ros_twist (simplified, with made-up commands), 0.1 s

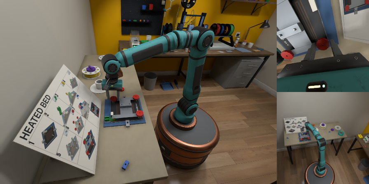R 633 327 47, 0 0 -100, 98 20 0, 47. Camera 424 907 563, 8 -79 -61, -99 -14 6

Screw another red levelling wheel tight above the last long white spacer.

twist: {linear: {x: 0.000, y: 0.000, z: 0.000}, angular: {x: 0.00, y: 0.00, z: 0.00}}
gripper: {position: 0.047}
